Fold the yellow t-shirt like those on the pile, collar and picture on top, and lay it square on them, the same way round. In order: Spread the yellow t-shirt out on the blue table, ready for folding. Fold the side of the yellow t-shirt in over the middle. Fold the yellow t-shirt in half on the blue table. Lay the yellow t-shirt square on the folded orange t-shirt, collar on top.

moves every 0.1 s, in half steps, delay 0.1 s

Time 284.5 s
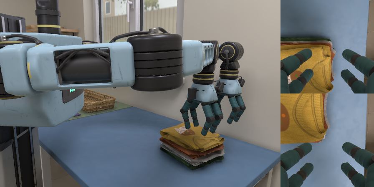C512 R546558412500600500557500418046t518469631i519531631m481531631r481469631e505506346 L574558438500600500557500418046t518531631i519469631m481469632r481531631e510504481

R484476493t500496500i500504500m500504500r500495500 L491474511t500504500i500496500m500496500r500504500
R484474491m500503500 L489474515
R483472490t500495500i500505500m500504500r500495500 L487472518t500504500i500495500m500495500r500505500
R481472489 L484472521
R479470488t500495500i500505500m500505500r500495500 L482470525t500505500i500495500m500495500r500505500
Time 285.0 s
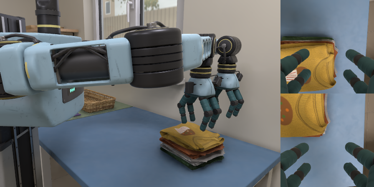C512 R543553410500600501557500418057t518463631i519536631m481536631r481463631e505503343 L573553441500600500557500418057t518537631i519464631m481464632r481536631e509501485

R477470488i500504500 L480470526i500496500r500504500
R476472489t500495500i500506500m500506500r500495500 L476472529t500505500i500494500m500494500r500506500
R474474489i500504500 L475474532r500504500
R474478489t500495500i500506500m500506500r500494500 L474476534t500505500i500494500m500494500r500506500
R473478486 L470478537
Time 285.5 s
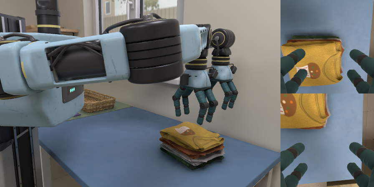C512 R539548408501600501557500418068t518457631i519542631m481542631r481458631e504501340 L569548447500600500557500418068t518542631i519458631m481458632r481542631e507499492

R472480485t500495500i500506500m500506500r500494500 L467480540t500506500i500494500m500494500r500506500
R470480484 L465480544t500504500
R469482486t500494500i500506500m500506500r500494500 L462482546t500506500i500494500m500494500r500506500
R469482486t500496500i500504500r500496500 L459482552r500504500
R469484486t500494500i500506500m500506500r500494500 L456484555t500505500i500495500m500494500r500506500
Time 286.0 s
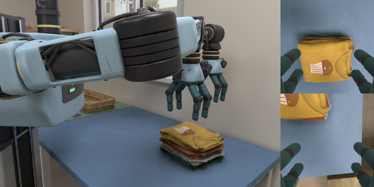C512 R532543405501600501557500418083t518450631i519550631m481549631r481451631e502499335 L562543456501600500557500418083t518550631i519450632m481450632r481550631e501497506

R469484486i500504500 L452484558r500504500
R467484485t500495500i500506500m500505500r500494500 L449484560t500505500i500495500m500495500r500506500
R467484485i500504500 L448484562r500504500
R467486485t500496500i500505500m500505500r500495500 L447486564t500505500i500494500m500495500r500505500
R470488484t500497500 L447488564
